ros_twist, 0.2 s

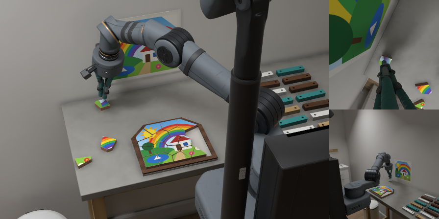R 692 335 836, 24 13 -96, -30 -93 -20, 4. Base. Camera -728 488 1947, 74 -19 -64, -27 -96 -2

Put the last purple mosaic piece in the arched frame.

twist: {linear: {x: 0.061, y: 0.044, z: -0.042}, angular: {x: 0.04, y: -0.03, z: -0.04}}
gripper: {position: 0.007}
cmd_vel: {linear: {x: 0.000, y: 0.000}, angular: {z: 0.00}}
